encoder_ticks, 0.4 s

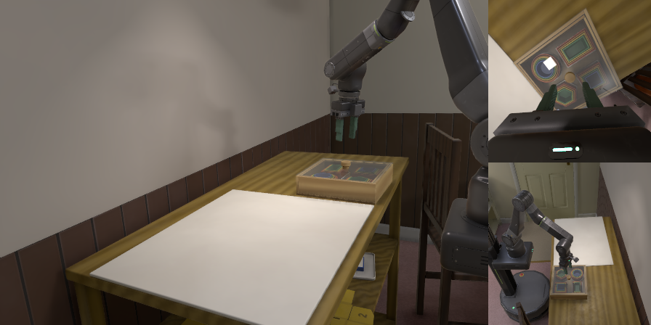R joints 24 35 84 0 55 2, 509 -273 1005, 9 -4 -99, -44 -90 0, 50. Torso joints 481. Base. Camera 96 968 1243, 54 -81 -24, -84 -54 -6
2322,2447,3001,2046,2677,2070,50,481,0,0,2048

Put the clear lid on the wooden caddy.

2322,2423,2978,2046,2726,2069,50,481,0,0,2048
